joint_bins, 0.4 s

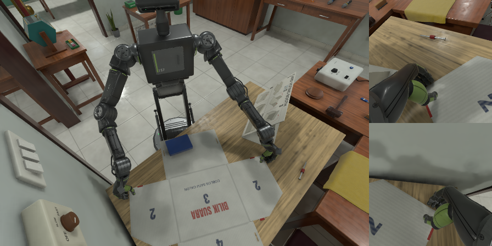R joints 54 33 -58 55 38 -73 112, 621 -344 24, 23 34 -91, 10 -94 -32, 27, tips 15 27 124, 21 67 125, 4 69 126, -12 70 122, -27 70 109. L joints 44 25 -17 48 12 -75 90, 616 417 23, 23 -32 -92, -8 -95 31, 26, tips 15 -27 125, 21 -68 125, 4 -68 125, -13 -68 121, -27 -70 109. Torso joints 447. Base. Camera 907 -74 939, -59 10 -80, 22 97 -5

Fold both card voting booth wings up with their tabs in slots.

129 128 128 136 127 121 132 69 128 128 128 128 128 128 128 127 127 128 128 128 128 128 128 126 127 128 137 127 120 131 70 128 128 128 128 128 128 129 129 128 128 127 129 128 128 128 128 128 128 128
